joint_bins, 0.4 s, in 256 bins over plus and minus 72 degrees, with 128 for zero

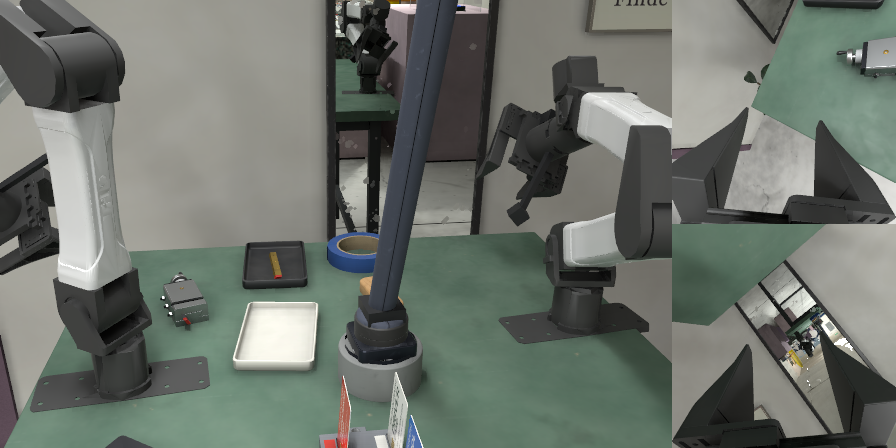R joints -15 -62 151 33 71 20, 275 -285 983, 85 11 -51, 16 87 46, 75. L joints -50 -1 125 59 41 38, 304 362 968, 55 -51 -66, -82 -15 -56, 75. Camera -636 207 1317, 90 -22 -37, -23 -97 0

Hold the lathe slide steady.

211 130 127 128 184 135 255 143 129 119 143 144 108 255
